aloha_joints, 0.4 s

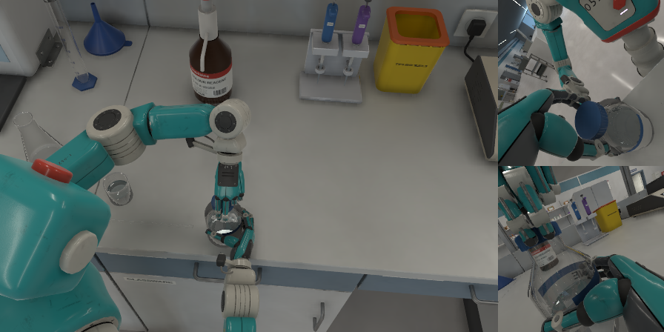R joints 26 40 -43 114 -126 12 -109, 352 4 961, 3 99 -13, 100 -2 9, 63, tips 13 -11 80, 14 64 82, 3 63 83, -8 62 81, -19 61 71. L joints 97 15 -76 63 122 -99 -77, 350 6 1031, 0 1 -100, 68 74 1, 50, tips 10 -1 82, 17 -61 83, 4 -61 83, -6 -28 38, -15 -27 34. Torso joints 355. Camera 122 -313 1720, 38 42 -83, 76 -65 2
[1.700, 0.270, -1.320, 1.106, 2.133, -1.721, -1.349, 0.78, 0.010, -0.001, 0.082, 0.017, -0.061, 0.083, 0.004, -0.061, 0.083, -0.006, -0.028, 0.038, -0.015, -0.027, 0.034, 0.448, 0.691, -0.758, 1.996, -2.204, 0.208, -1.903, 1.00, 0.013, -0.011, 0.080, 0.014, 0.064, 0.082, 0.003, 0.063, 0.083, -0.008, 0.062, 0.081, -0.019, 0.061, 0.071, 0.355]

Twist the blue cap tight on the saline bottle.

[1.720, 0.542, -1.377, 1.574, 1.972, -1.255, -0.593, 0.83, 0.009, 0.001, 0.082, 0.016, -0.062, 0.083, 0.004, -0.062, 0.083, -0.006, -0.027, 0.043, -0.014, -0.026, 0.038, 0.448, 0.692, -0.760, 1.995, -2.203, 0.203, -1.906, 0.79, 0.008, 0.029, 0.080, 0.013, 0.042, 0.081, 0.003, 0.046, 0.081, -0.008, 0.058, 0.081, -0.019, 0.061, 0.071, 0.355]
